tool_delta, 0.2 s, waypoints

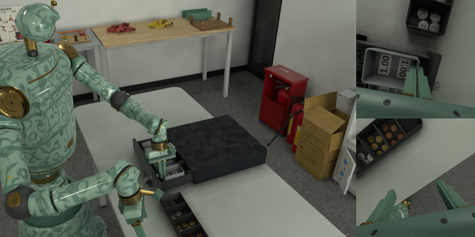R -110 826 736, 21 98 1, 5 0 -100, 80. L -64 891 1056, 7 98 -19, -91 -1 -41, 2. Base. Camera 1713, 0 51 86, 100 0 0

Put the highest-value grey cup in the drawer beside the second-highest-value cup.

R501500500499500500500 L494500527500500500498 B500501499
